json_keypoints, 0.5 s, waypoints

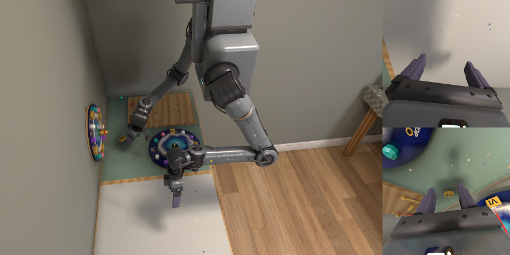R 422 -96 78, 26 -24 -93, 65 76 -2, 53. L 246 348 171, 9 18 -98, -8 98 18, 94. Base. Camera 296 986 1233, -13 -69 -71, -99 15 3
{"right": {"points": [391.1, -66.6, 190.1, 398.7, -123.7, 78.6, 446.2, -67.7, 77.4]}, "left": {"points": [234.6, 326.5, 288.5, 241.3, 404.4, 181.1, 249.9, 292.5, 161.0]}, "base": [0.0, 0.0, 0.000]}

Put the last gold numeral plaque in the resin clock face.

{"right": {"points": [450.6, -119.4, 161.4, 460.4, -181.0, 52.5, 512.6, -129.4, 52.8]}, "left": {"points": [234.8, 326.5, 288.5, 241.4, 404.4, 181.1, 249.9, 292.5, 160.9]}, "base": [-0.3, 0.2, 0.000]}
